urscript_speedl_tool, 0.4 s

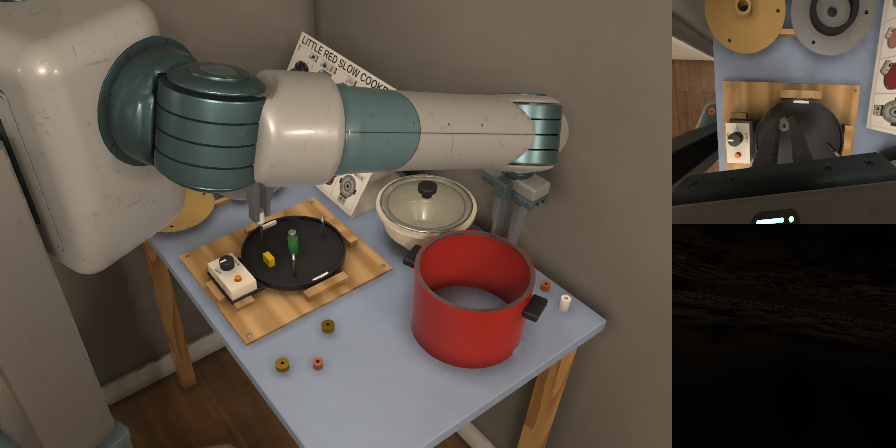R 330 898 1030, 0 100 0, 58 0 -82, 31. L -176 854 1069, -10 99 10, 70 0 71, 17. Base. Camera 961, -1 64 77, 100 2 0

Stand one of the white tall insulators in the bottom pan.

speedl(in_tool([0.000, 0.000, 0.000, 0.00, 0.00, 0.00]), a=5) # right
rq_move(192) # right
speedl(in_tool([-0.003, 0.000, 0.011, 0.00, 0.00, 0.00]), a=5) # left
rq_move(254) # left
set_base([0.000, 0.000, 0.000])
